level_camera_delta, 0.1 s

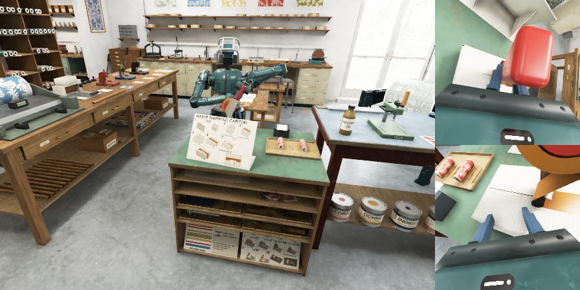R 162 667 1871, 26 60 -76, -95 0 -32, 60. L 154 488 1799, -46 70 -54, -88 -44 18, 22. Base. Camera 786, 1 44 90, 100 -1 0

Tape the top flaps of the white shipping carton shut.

R499510499503500502500 L543516491502500506478 B500500500
